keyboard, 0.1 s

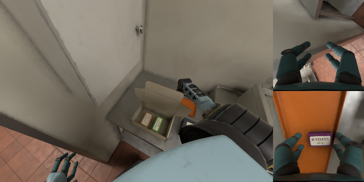R 320 717 473, 0 100 0, -41 0 -91, 85, tips 19 -51 131, 19 50 131, -19 51 131, -19 -51 131. L -317 596 58, -5 58 81, 4 82 -58, 40, tips 19 28 131, 19 -28 131, -19 -28 131, -19 28 131. Base. Head -31 50. Camera 752, 0 77 64, 100 0 0

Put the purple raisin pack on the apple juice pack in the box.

R> d1 w3
